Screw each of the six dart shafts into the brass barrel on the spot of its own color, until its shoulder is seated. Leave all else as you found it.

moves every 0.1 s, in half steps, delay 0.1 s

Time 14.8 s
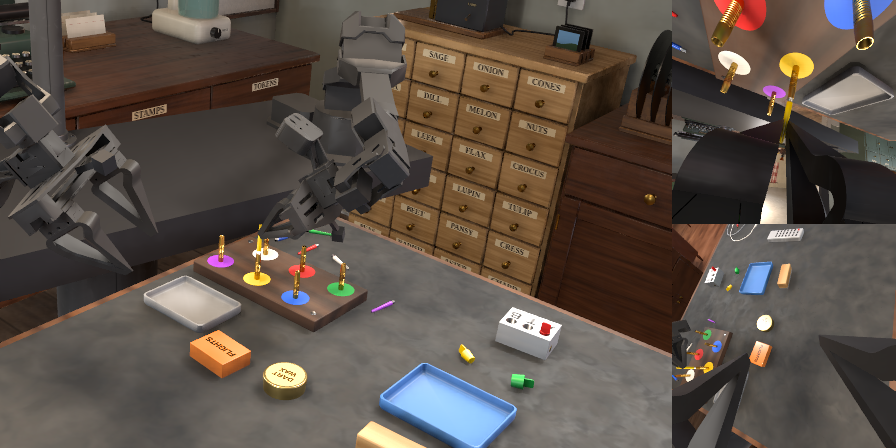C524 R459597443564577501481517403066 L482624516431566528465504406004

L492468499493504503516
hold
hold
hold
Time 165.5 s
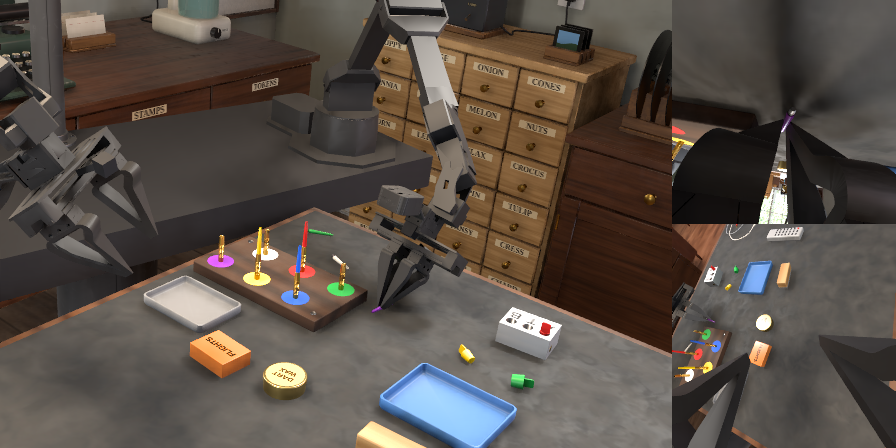C524 R459597443563577501481517403066 L525644509457580459571502430004

L550448506494520499500
L581466515494532499500
L599482524496538497500
L591498529500536500500
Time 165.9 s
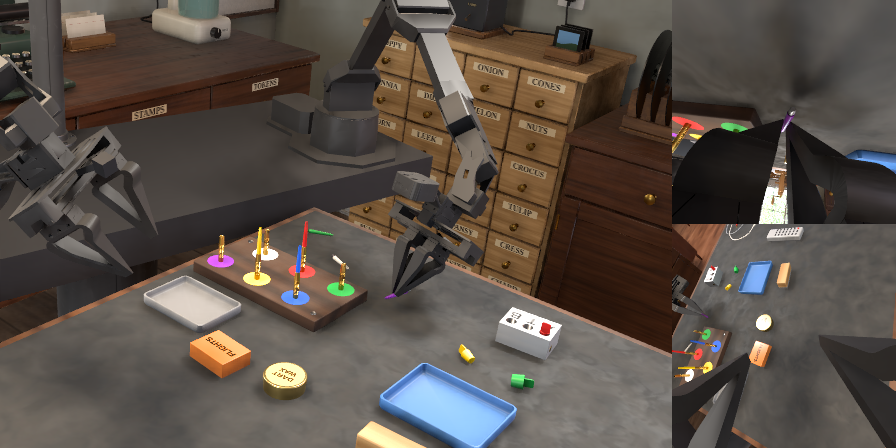C524 R459597443563577501481517403066 L531640512452580465561502421004

L569500523500530500500
L538508514
L513514506498510500500
L500516500498504500500
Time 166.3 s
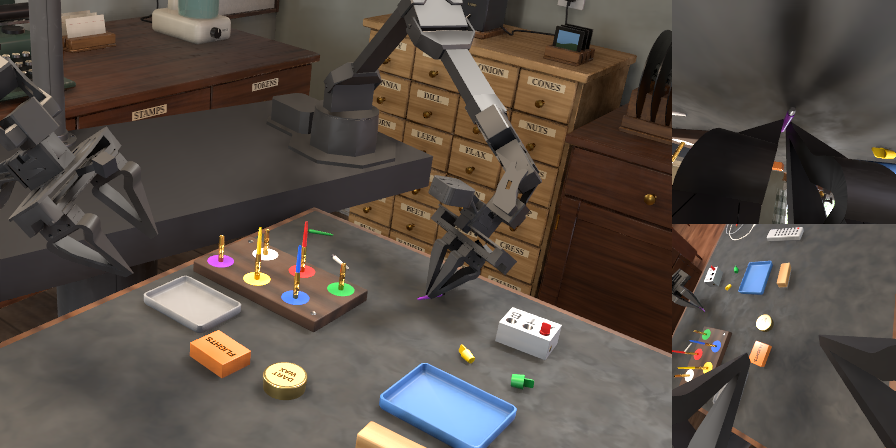C524 R459597443563577501481517403066 L542643517447581473549503413004

L498514498
L499506496500500500500
L498506498500500500513
hold
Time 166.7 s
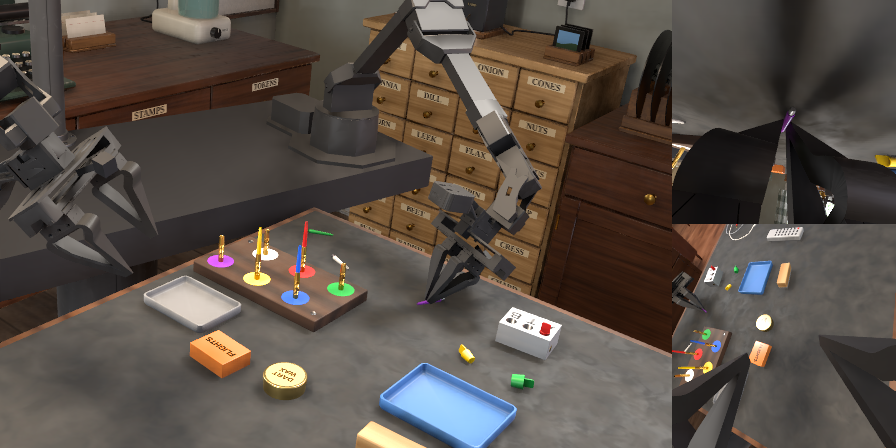C524 R459597443563577501481517403066 L542645517447580474548503413004

hold
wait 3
L501470494496502497500
L504436487493502493500
L497412483501510480500
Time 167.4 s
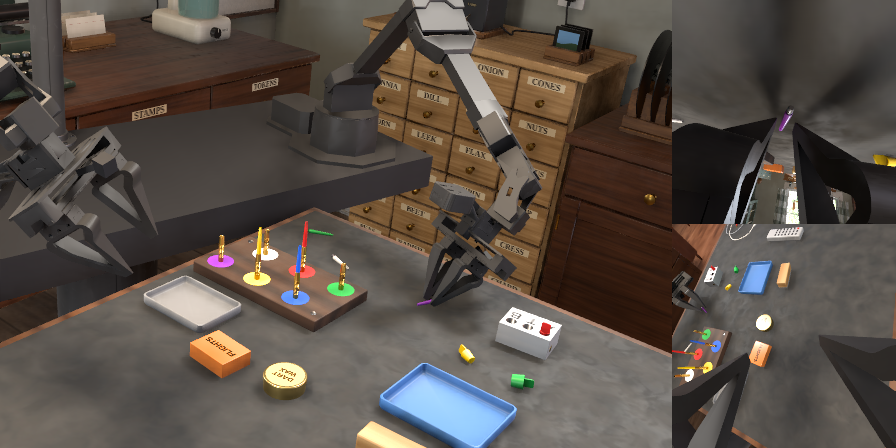C524 R459597443563577501481517403066 L542645517446580473549503413017

L487388478510520461500
L478358474520526438500
L471342477527528419500
L473348479530518406500
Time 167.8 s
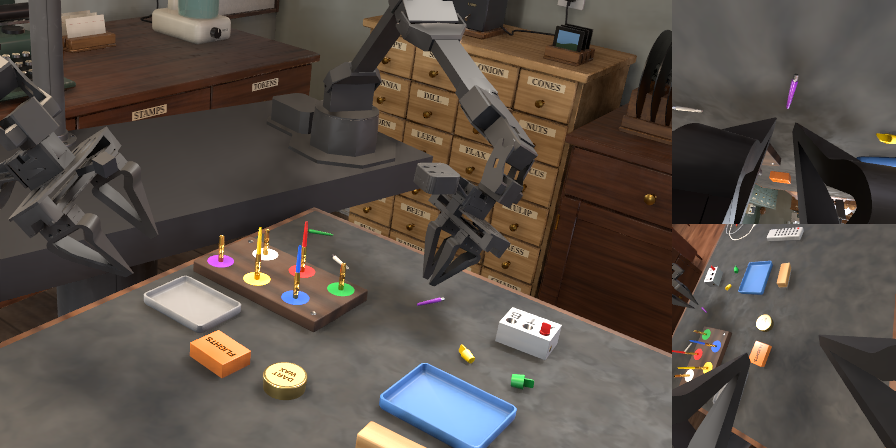C524 R459597443563577501481517403066 L541634516462592488542506410017

L479372480529506399500
L485408479525492397500
L489446480523482398500
L492514485523480409500
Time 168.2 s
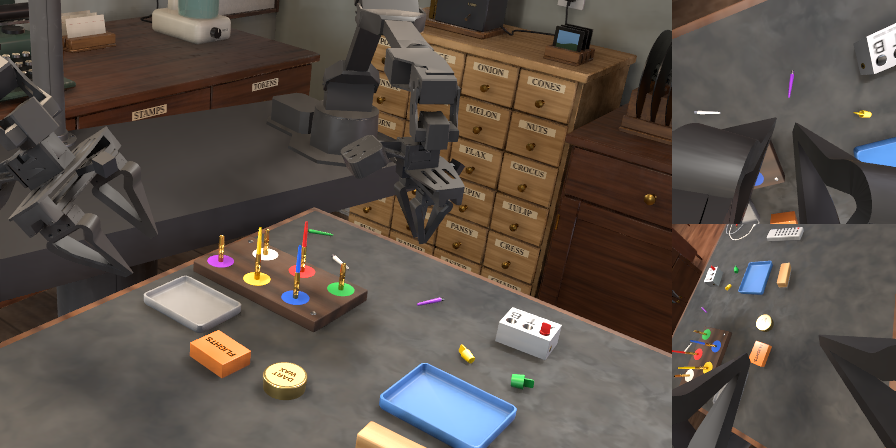C524 R459597443563577501481517403066 L536618513515599508542501409017

L496562489522482425500
L502578490519486446500
L505568493512490465500
L509536493
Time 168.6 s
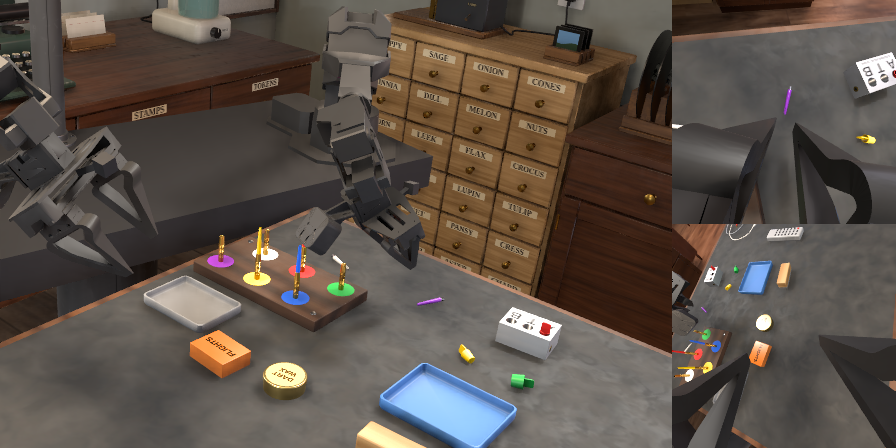C524 R459597443563577501481517403066 L534630512550583524549495413017

L507508493499498492500
hold
L501484492496500497500
L501484494
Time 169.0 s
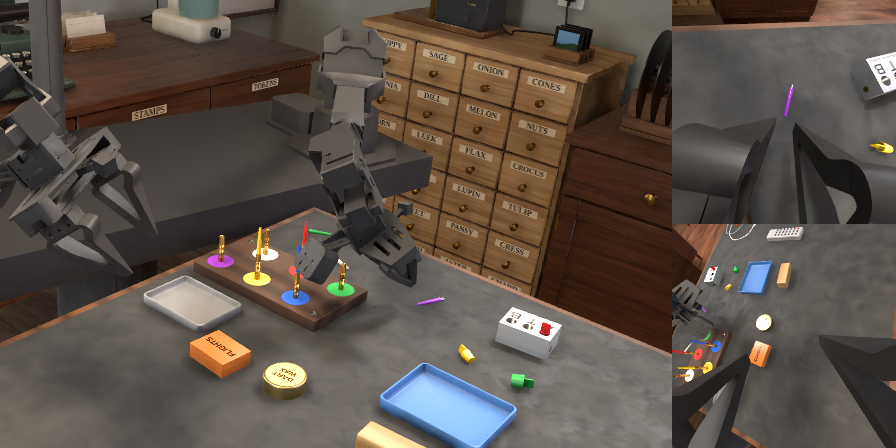C524 R459597443563577501481517403066 L535634512553580527551495414017

hold
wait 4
L515480496494500499500
L529480499490500498500
L540488501
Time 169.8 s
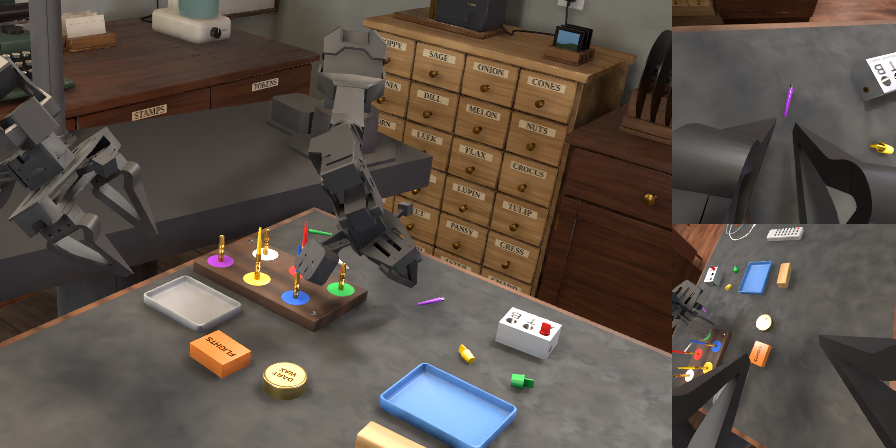C524 R459597443563577501481517403066 L535635512554580527550495414017

L546490501490500498500
L540502504492500499500
L525516506496500499500
L514514502498502500500
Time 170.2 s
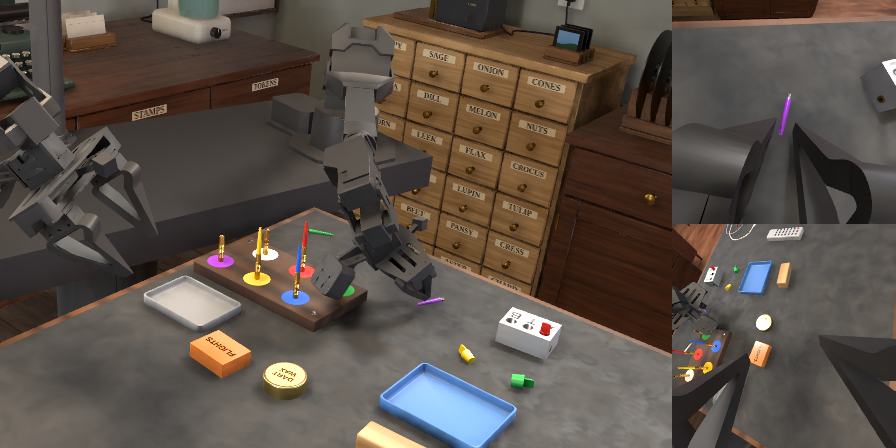C524 R459597443563577501481517403066 L542642515554580527550496414017

L505506497498502500500
hold
L503500496
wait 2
L503500496498500500483
hold
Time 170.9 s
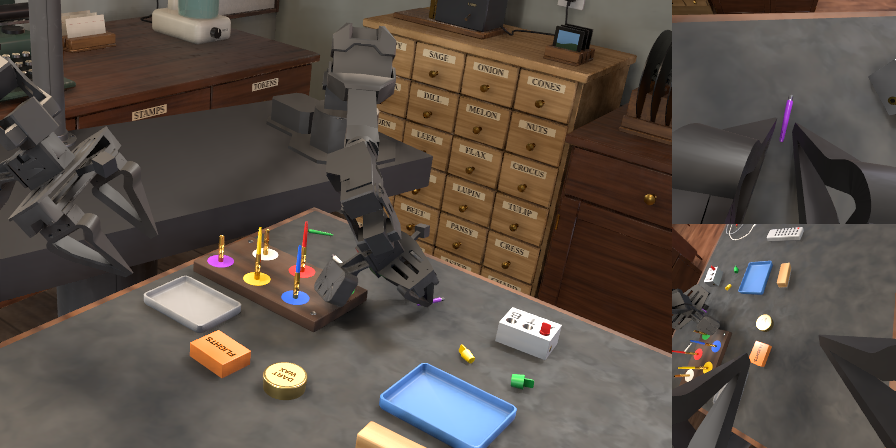C524 R459597443563577501481517403066 L542644515554580527550496414017

hold
hold
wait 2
L502458488494500499500
L501418482488498498500
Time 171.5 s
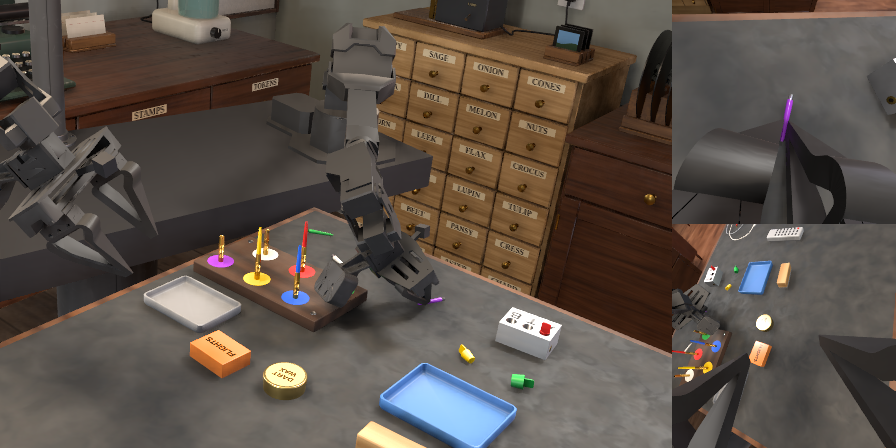C524 R459597443563577501481517403066 L542644515554580527550495413004

L490392484481494495500
L473372490467486489500
L446356495451474480500
L418354505437462474500
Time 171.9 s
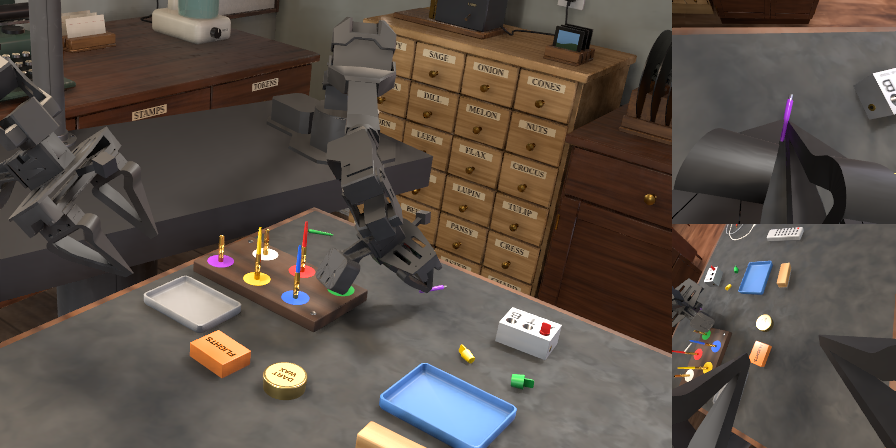C524 R459597443563577501481517403066 L542636515555580525553490416004

L396358505422454469500
L384362505412448469500
L377372506403444474500
L374384512396442479500
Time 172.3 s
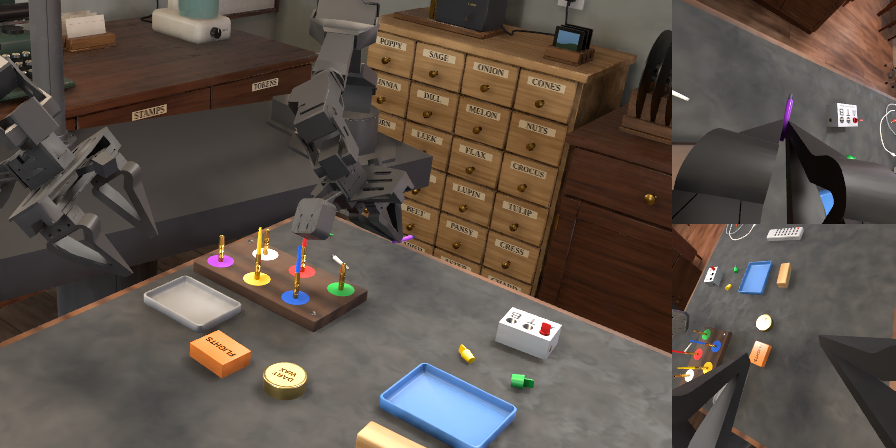C524 R459597443563577501481517403066 L527619516563577512568453444004

L372400516389442486500
L369412521386444492500
L367426521382446501500
L365438521381448507500
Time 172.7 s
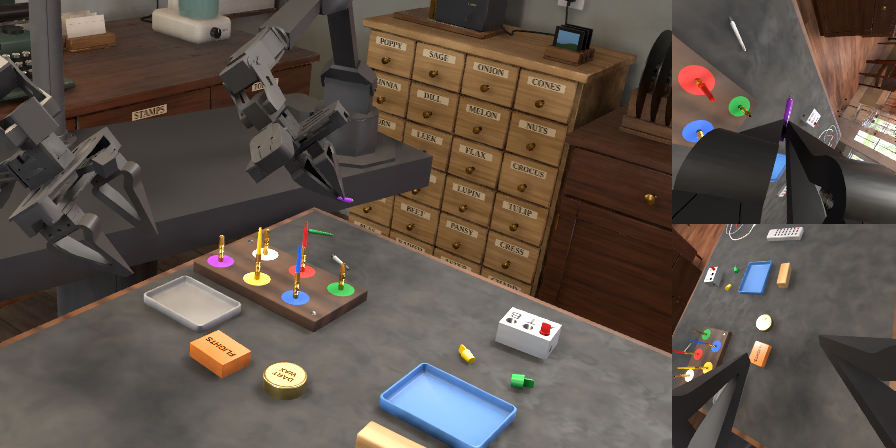C524 R459597443563577501481517403066 L507607519570571493571430506004

L364462516384452514500
L362488514388454518500
L365512508393458523500
L374534504403464525500
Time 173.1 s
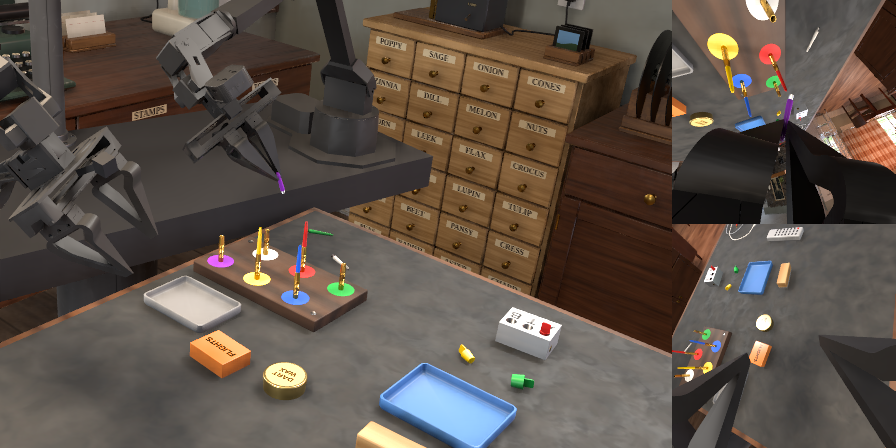C524 R459597443563577501481517403066 L484604522573563471562459567004

L401550500428476519500
L427544498451486512500
L458524495
hold
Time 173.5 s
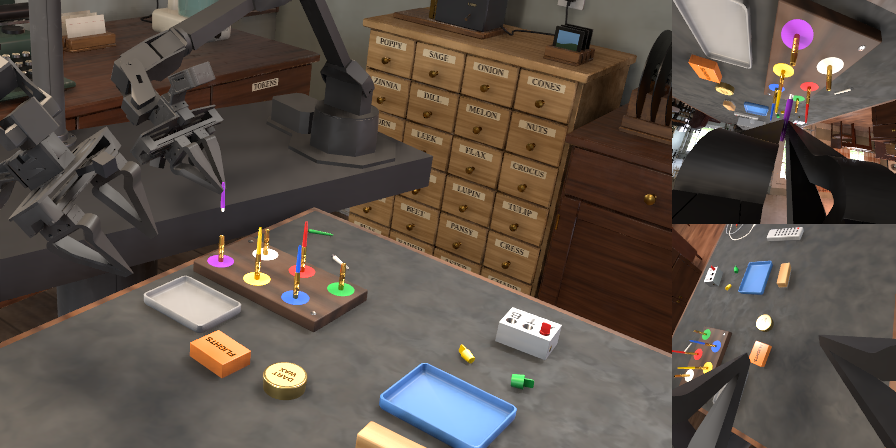C524 R459597443563577501481517403066 L466612524572555458550502587004

L491490490491500503500
L495486491493500503500
L495484491
hold
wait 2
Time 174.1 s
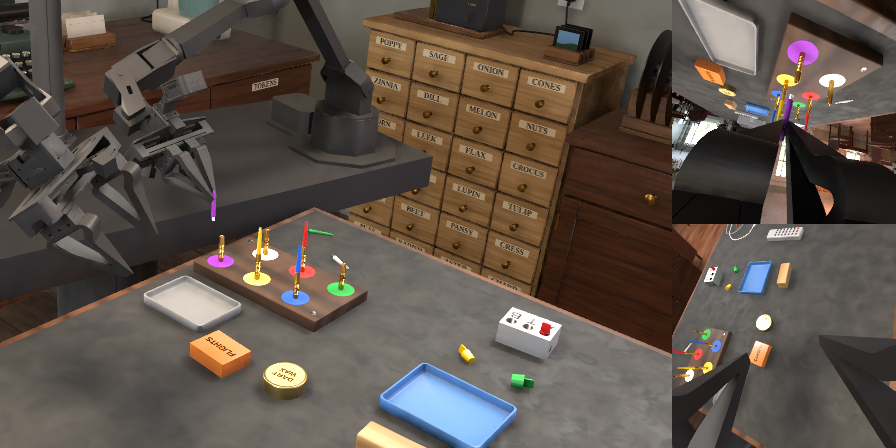C524 R459597443563577501481517403066 L464615524572554456549505587004

hold
L508478491493500505500
L520476491
L525490494495498503500
L525500494498498502500
L515500496
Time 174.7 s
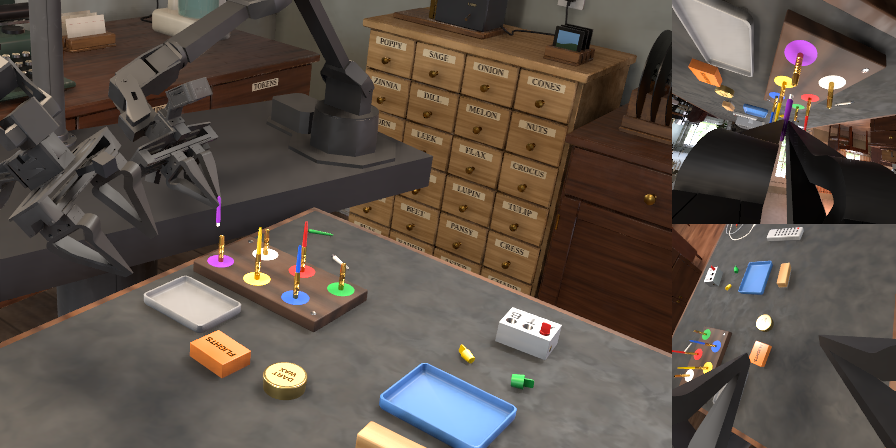C524 R459597443563577501481517403066 L467617524572554457548505588004

L507498497
L501494496
L501490496
hold
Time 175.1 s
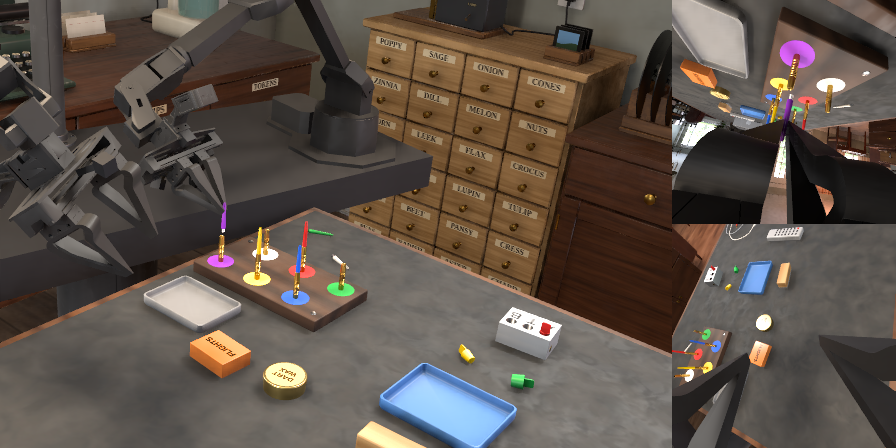C524 R459597443563577501481517403066 L468619524572554457548505588004

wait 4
L495484491495502503500
L491482490493502503500
L493486491
L495490495
L494498497496502501500
L496502499
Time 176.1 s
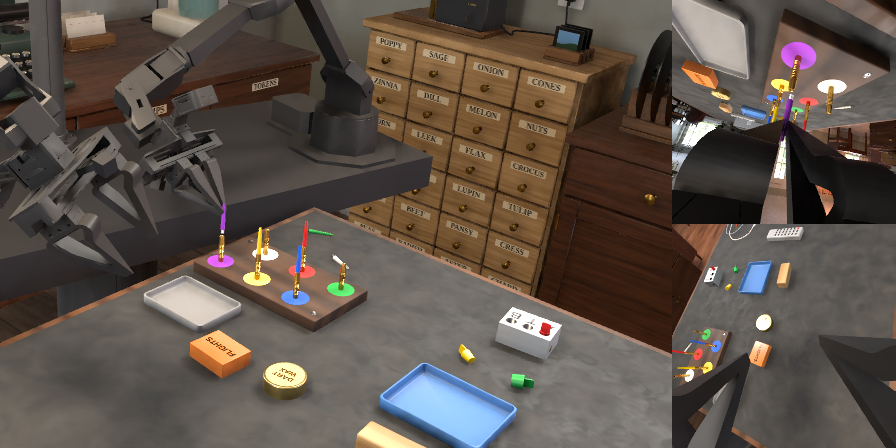C524 R459597443563577501481517403066 L468619524572555457548506587004

L496502499
hold
hold
hold
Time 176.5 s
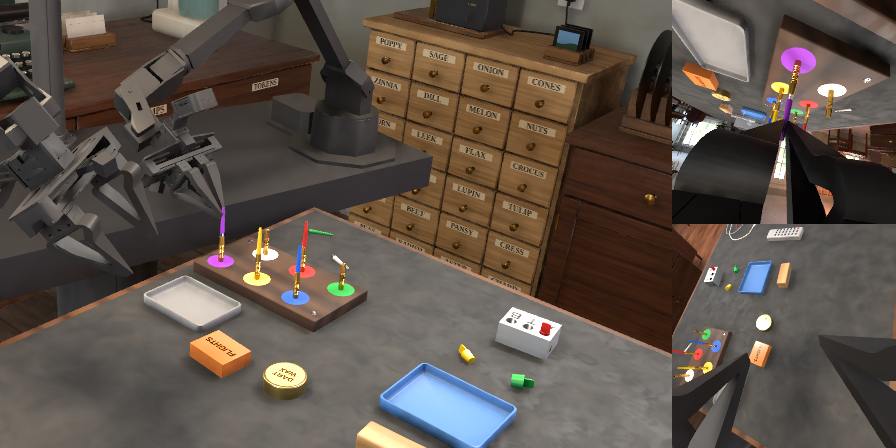C524 R459597443563577501481517403066 L468621524572554456548506587004

L498496500500500500500
L500498500
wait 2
L496486499500512502500
L494478499497524504500
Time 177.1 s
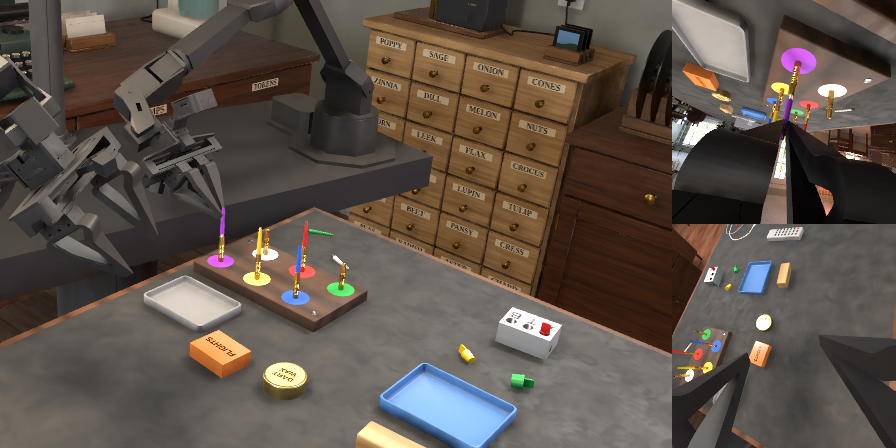C524 R459597443563577501481517403066 L468621524572554456549506587003

L492476499497534506500
L492478499497540506500
L494478499495544503500
L494480499495548503500
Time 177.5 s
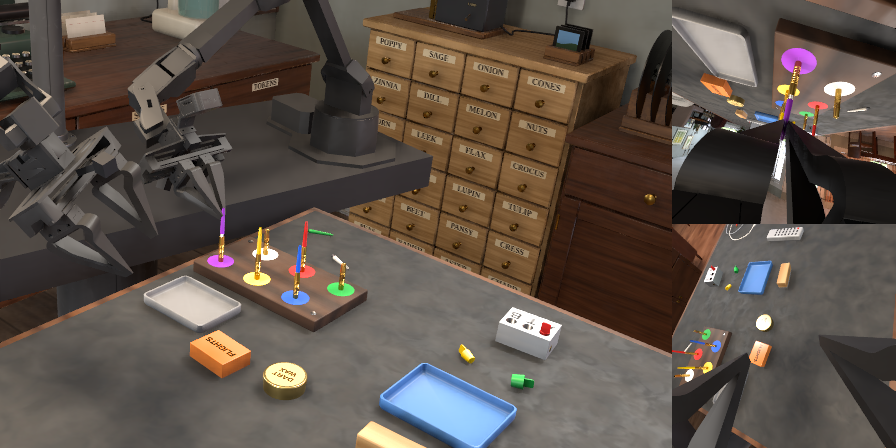C524 R459597443563577501481517403066 L467621524563555444563506577003

L494482499496552501500
L494482499495556503500
L494482499495568503500
L494480497495580503500
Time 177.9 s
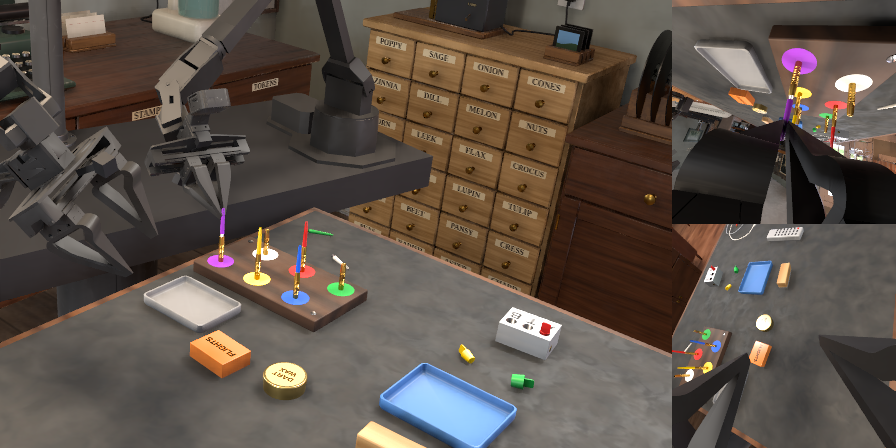C524 R459597443563577501481517403066 L467621524544554428583506556003

L492474497494588501500
L493468495492588501500
L494468497492564501500
L494466497494538501500
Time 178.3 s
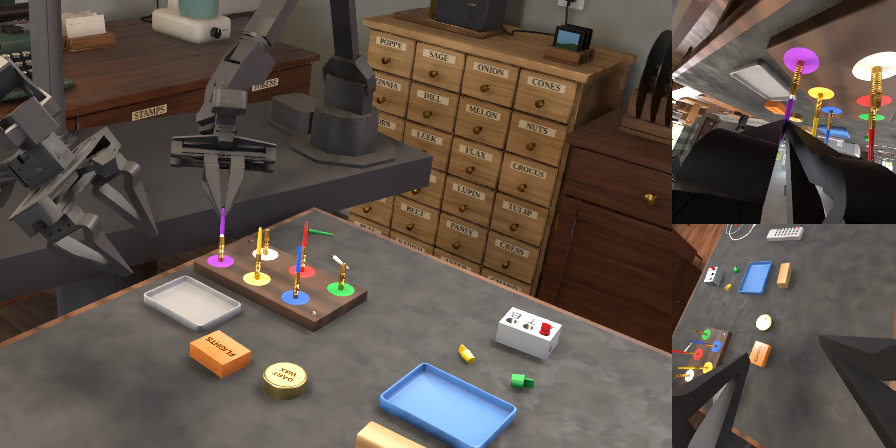C524 R459597443563577501481517403066 L466621523507554416599507513003

hold
hold
L497466495493502503517
hold
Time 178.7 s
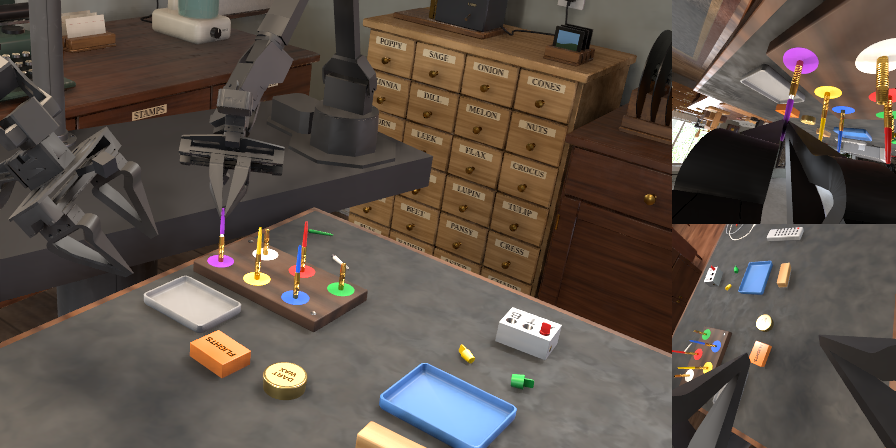C524 R459597443563577501481517403066 L466621524499554416600506502005

hold
L496468497493502503500
L497470495495500503500
L499474496506490503500
L499478494517480505500
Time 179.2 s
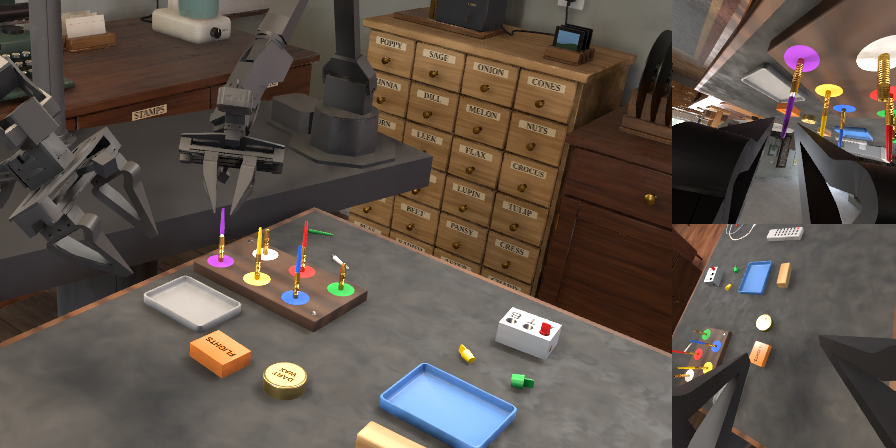C524 R459597443563577501481517403066 L467621524499554416600506503020

L493478491527470506500
L489484490533464511500
L491494494537462512500
L493502495542454517500
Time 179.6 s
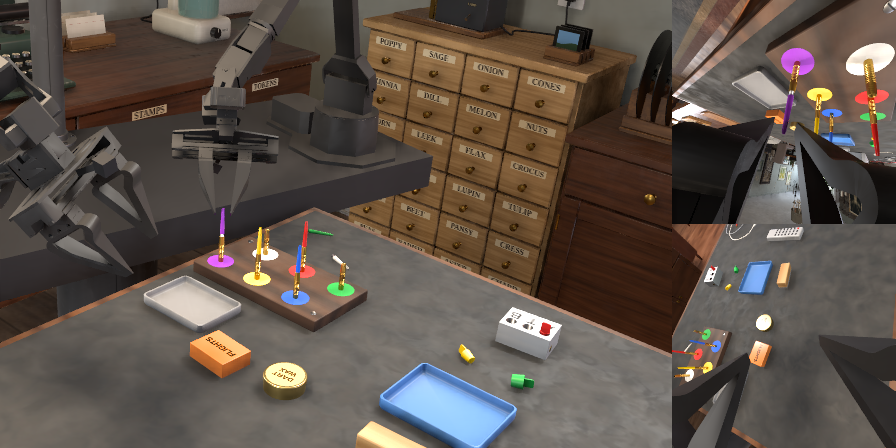C524 R459597443563577501481517403066 L467620523511567427599502516020

L499502496553434525500
L502500498561412536500
L506498501561396546500
L504496501552390553500
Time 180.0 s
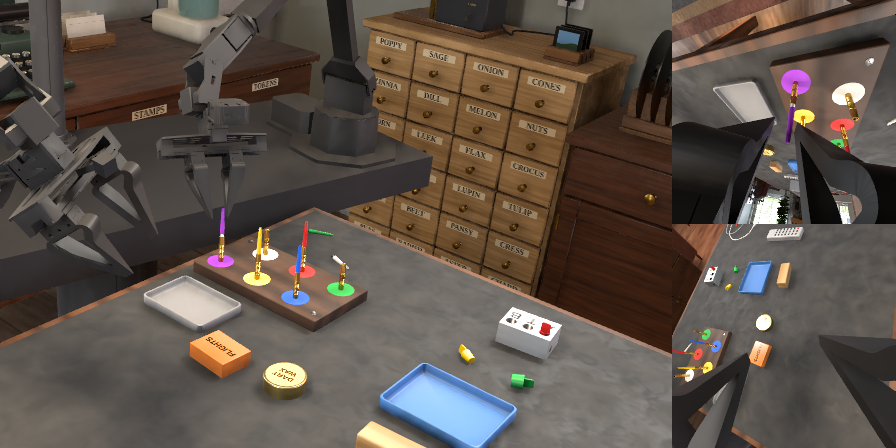C524 R459597443563577501481517403066 L467622523523587457585503552020

L500494500540388553500
L496494499528386549500
L496492499517386543500
L496486497506384535500
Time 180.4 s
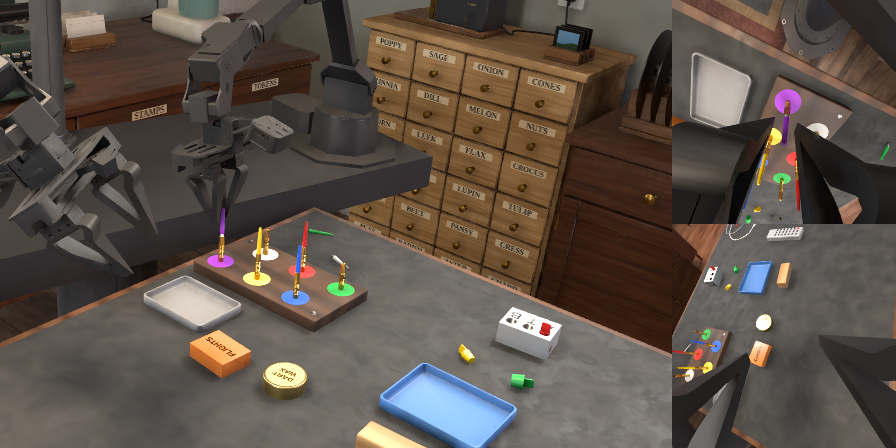C524 R459597443563577501481517403066 L468624524513599492534503594020

L497474493497384528500
L497468491491382521500
L499474492492380513500
L501478494493380507496
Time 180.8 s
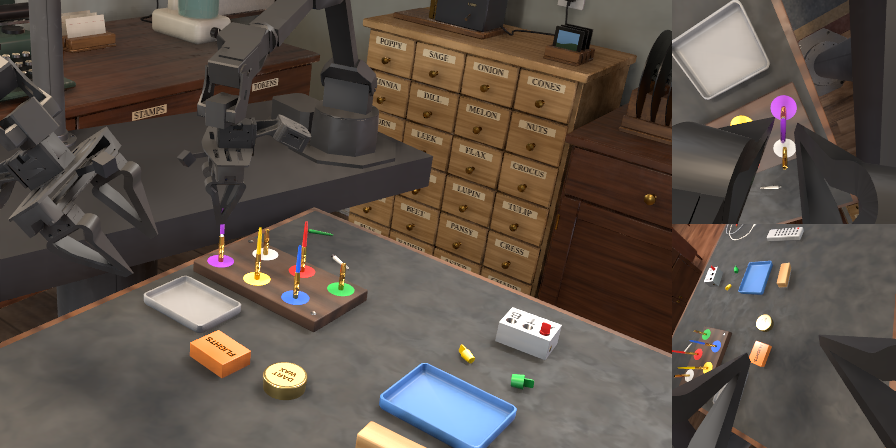C524 R459597443563577501481517403066 L468624524503600498465502594020

L502482498493380503500
L504484501494392501500
L504484501496428501500
L500482498496466501500
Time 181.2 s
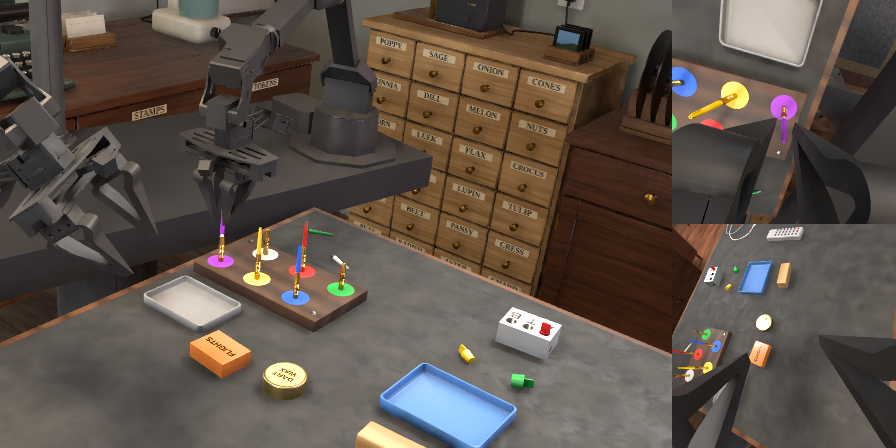C524 R459597443563577501481517403066 L469625524503600499414503550016

hold
hold
hold
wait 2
L499480496498546500484
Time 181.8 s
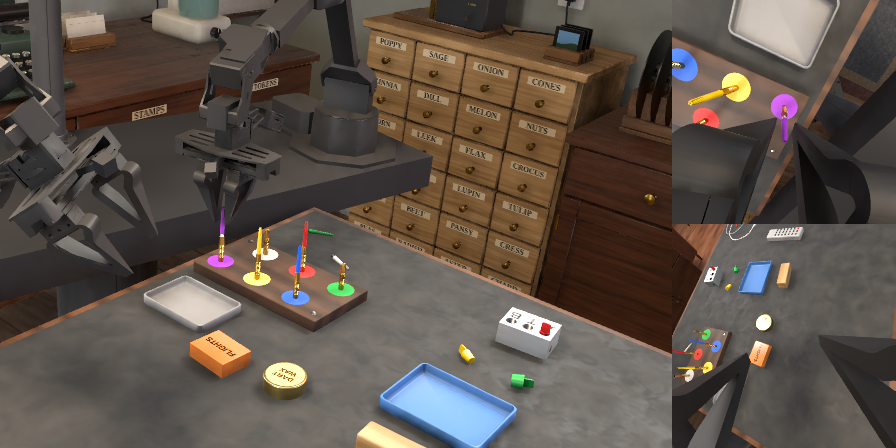C524 R459597443563577501481517403066 L469625525503600499410503543016

L499478496498594500500
L499476496498634500500
L497472493496642499500
L495472493496644499500
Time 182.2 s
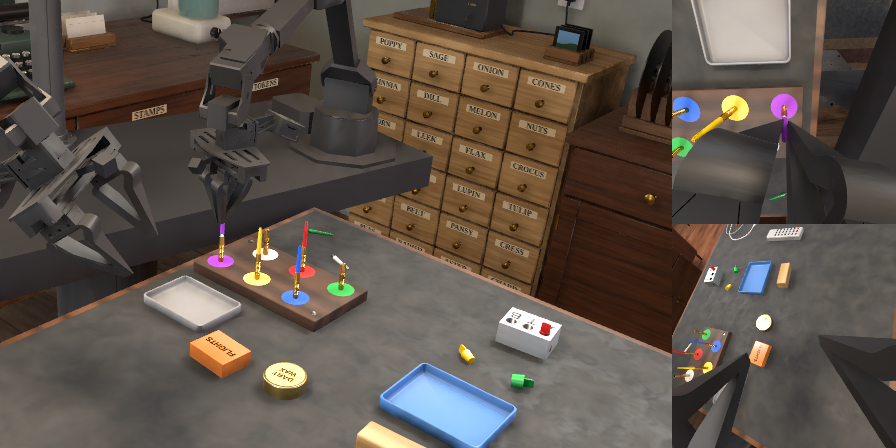C524 R459597443563577501481517403066 L469625525503600499445503584004

L495472495496644499500
L495472495496644499500
L495470495498644500500
L495470495498644498500
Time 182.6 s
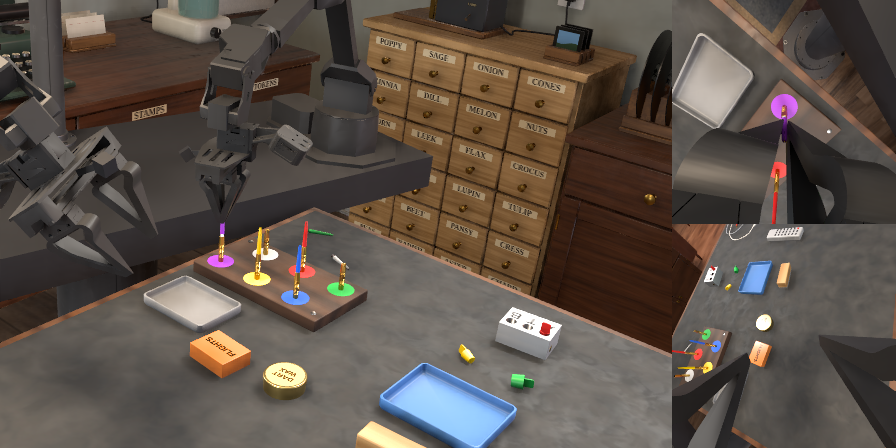C524 R459597443563577501481517403066 L469625524503600498528501596004

L495470495498644498500
L495470495498642498500
L497470495498642498500
L497470495498644498500
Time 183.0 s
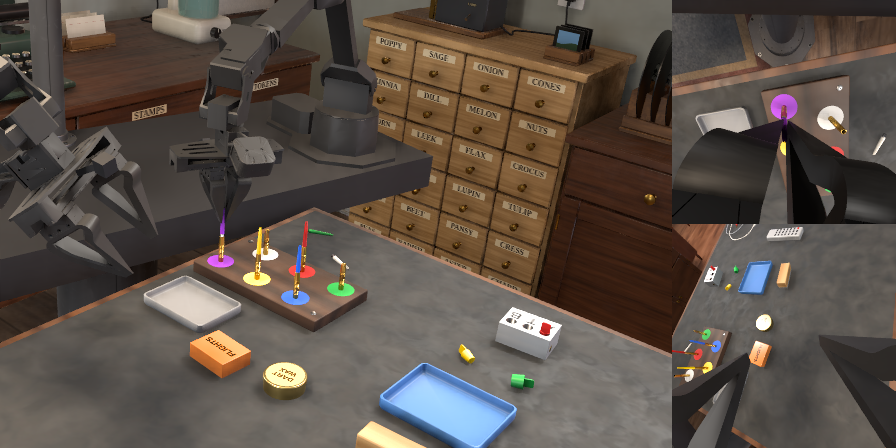C524 R459597443563577501481517403066 L469625524503600498591498541004

L497472493498644498500
L497470495498644498500
L497470495498644498500
L497470495498644498500
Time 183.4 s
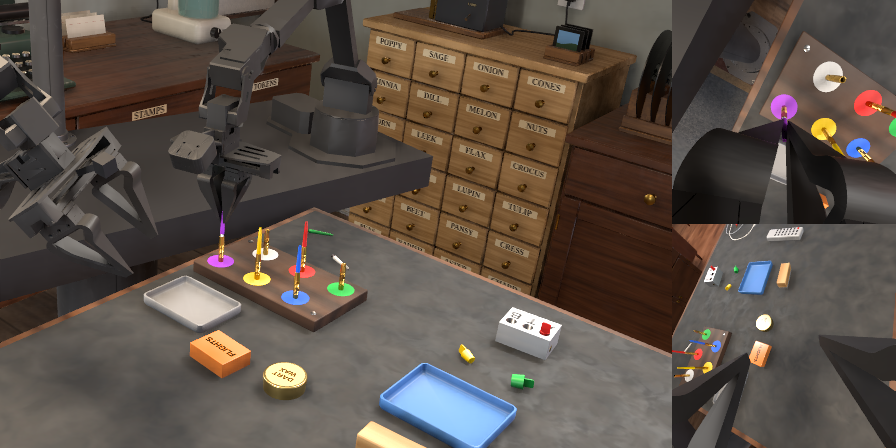C524 R459597443563577501481517403066 L469625524503600498590497458004

L499470496498644498500
L499470496498642498500
L499470496498642498500
L499470496498642498500
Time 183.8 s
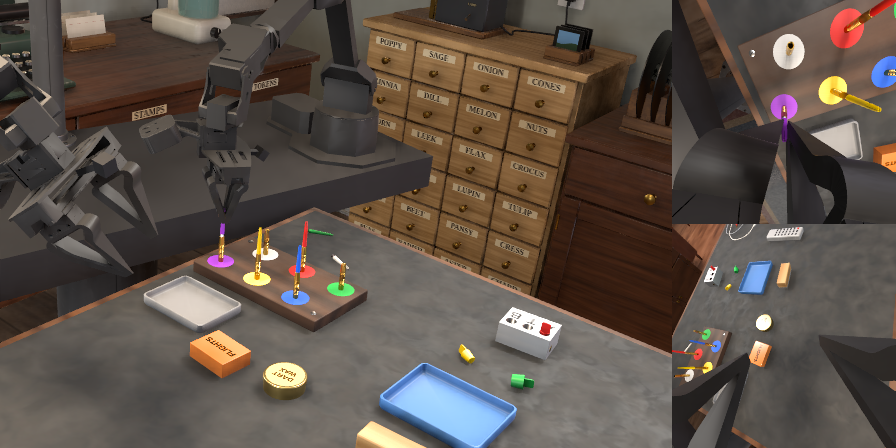C524 R459597443563577501481517403066 L469625524503600498527498404004

L499470496498644498500
L499470496498644498500
L499470494498644498500
L499470494498644498500
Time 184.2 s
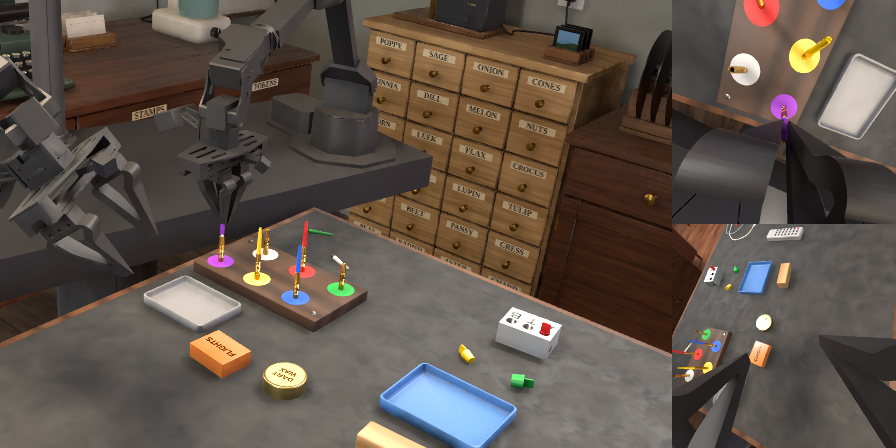C524 R459597443563577501481517403066 L469625525503600499444500417004

L499470494498644498500
L499470494496642497500
L497470493496634499500
L497470493496596499500
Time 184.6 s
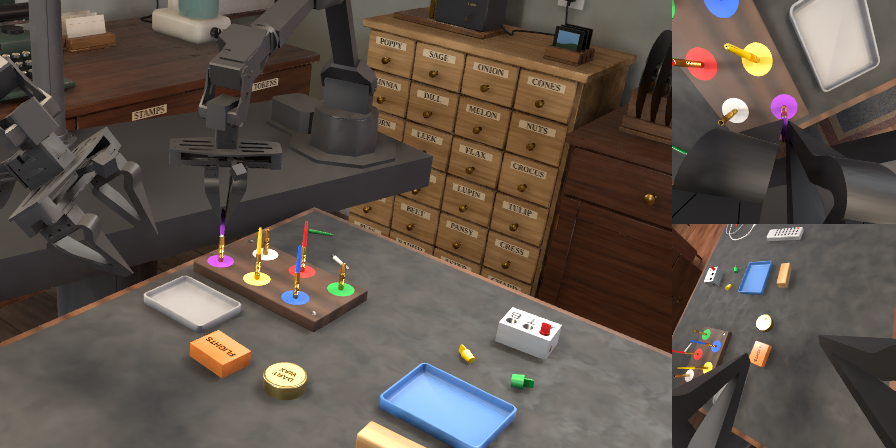C524 R459597443563577501481517403066 L469625525503600499401503488004

L497470493494542501510
L497470493493468503509
L497470493491412505500
L499470494491374507500
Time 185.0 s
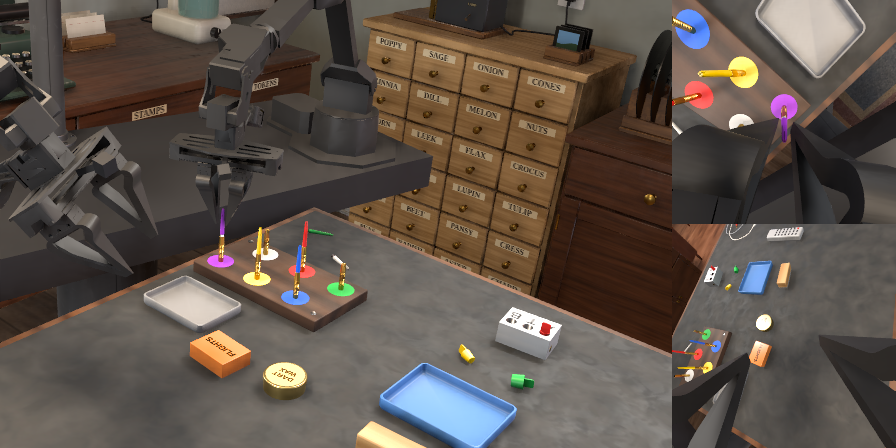C524 R459597443563577501481517403066 L469625525503600499400503506013

L499470494489362506500
L499470494489358506500
L499470494489358506500
L499470492489358506500
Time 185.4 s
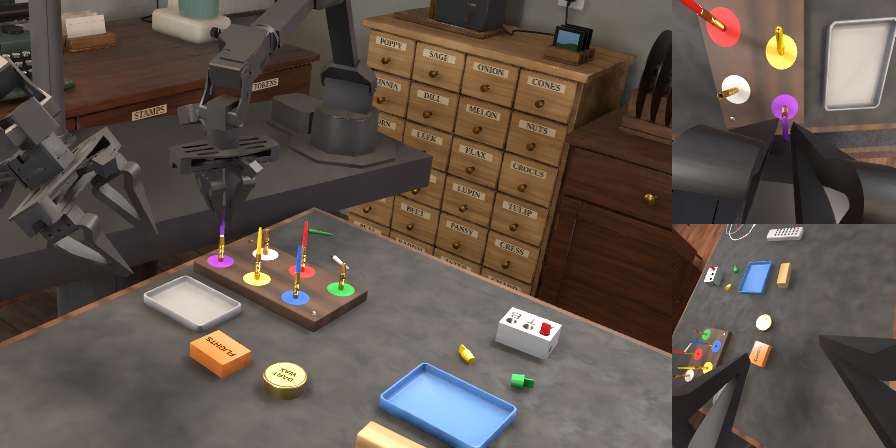C524 R459597443563577501481517403066 L469625525503600499428502431013

L497470491489358506500
L497470493489358506500
L497470493489358506500
L497470493489358506500
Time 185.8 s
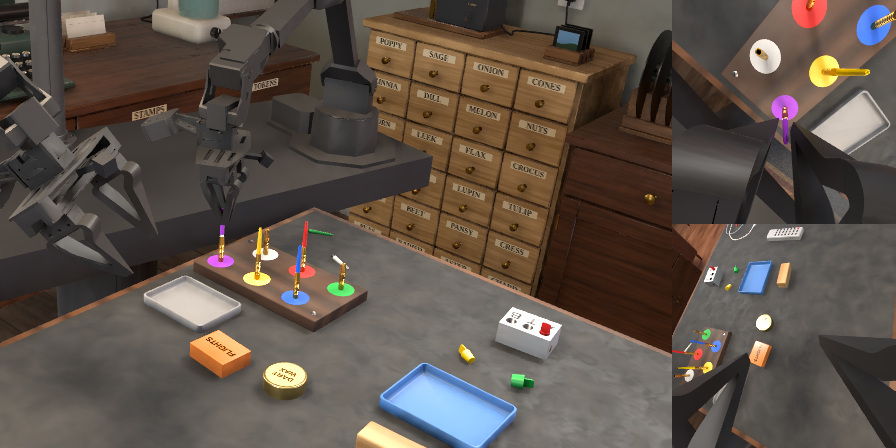C524 R459597443563577501481517403066 L469625525503600499505499400013

L497470493489360506500
L497470493489358506500
L497470493489360506500
L497470493489358506500
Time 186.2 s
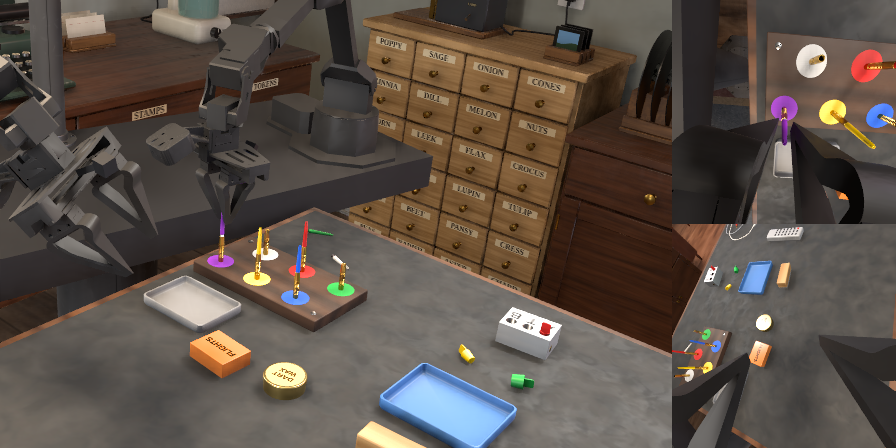C524 R459597443563577501481517403066 L469625525503600499579497438013

L497468491489358506500
L497470491489358506500
L497470491491360507500
L497468491491360507500
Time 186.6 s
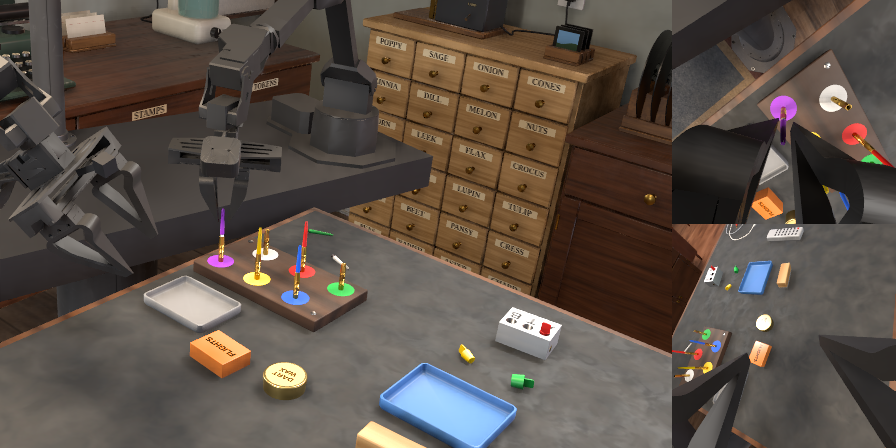C524 R459597443563577501481517403066 L469625525503600499598497519013

L497468491489358506500
L497468491489358506500
L497468491489358506500
L497470491489358506500
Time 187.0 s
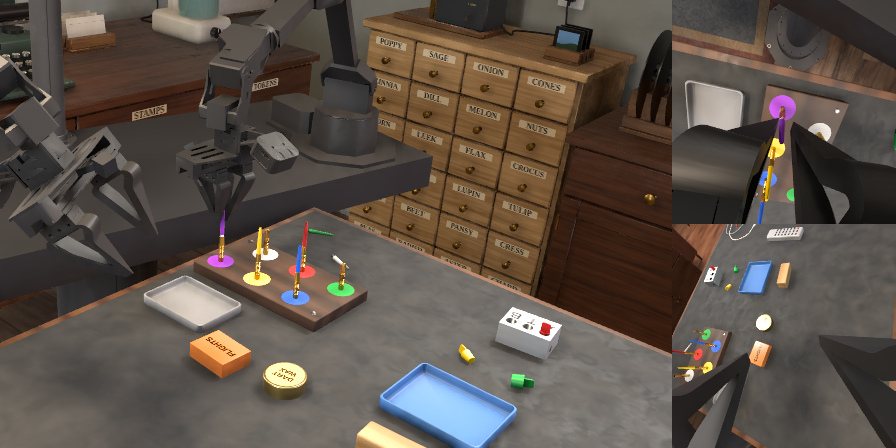C524 R459597443563577501481517403066 L469625525503600499551499586013

L497470491489358506500
L497470491489358506500
L495470491489358506500
L497470491489358506500
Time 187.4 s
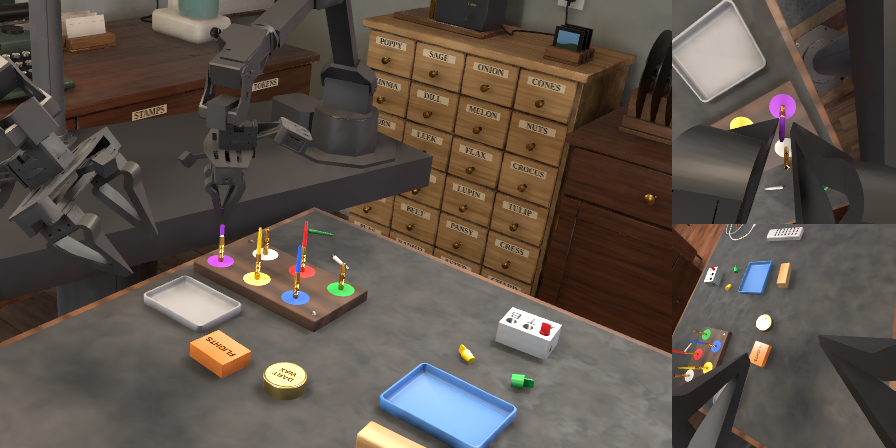C524 R459597443563577501481517403066 L469625525503600499468502595013

L498470489489366506500
L498470489489406504500
L498470489491452505500
hold
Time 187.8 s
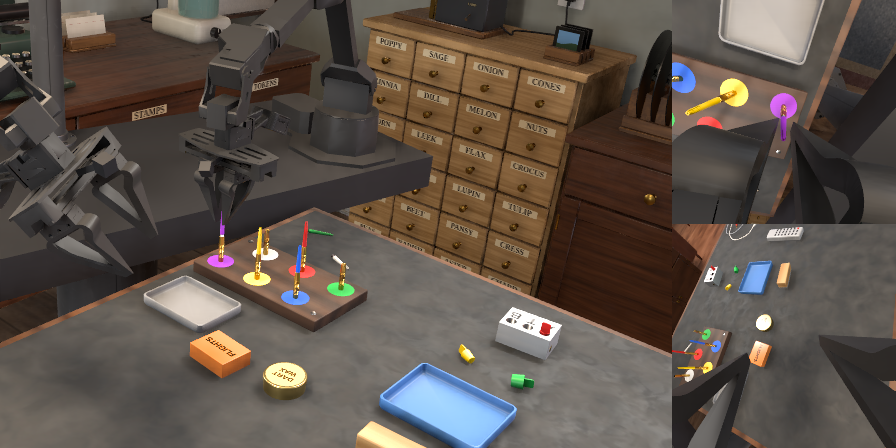C524 R459597443563577501481517403066 L469625525503600499414503551013

hold
L497470491494544501487
L497470491494592501500
L495470491496630499500
